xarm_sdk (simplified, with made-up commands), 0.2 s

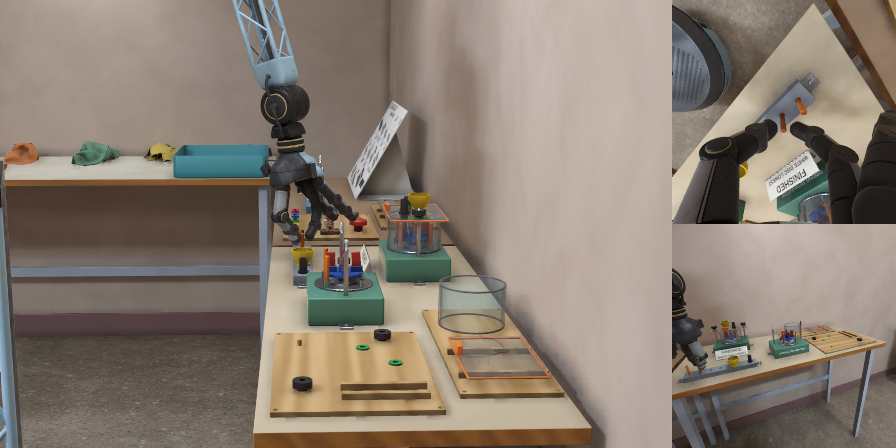R 570 293 55, 12 -7 -99, 90 42 8, 16, tips 0 -21 176, 30 122 159, 0 18 178, -30 123 158. Camera 5 -1648 484, 31 93 -20, 95 -31 0
arm.set_servo_cartesian([569.7, 292.9, 55.3, 175.6, 6.3, 114.6])
arm.set_gripper_position(89)
arm.move_thumb(0.0, -20.9, 175.9)
arm.move_index(30.3, 122.0, 159.4)
arm.move_middle(0.0, 18.3, 178.1)
arm.move_ring(-30.3, 123.3, 158.3)

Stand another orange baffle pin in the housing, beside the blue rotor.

arm.set_servo_cartesian([569.7, 293.5, 55.5, 175.6, 6.3, 114.6])
arm.set_gripper_position(73)
arm.move_thumb(0.0, -18.9, 175.9)
arm.move_index(30.3, 125.6, 155.9)
arm.move_middle(0.0, 16.3, 178.1)
arm.move_ring(-30.3, 125.1, 156.6)
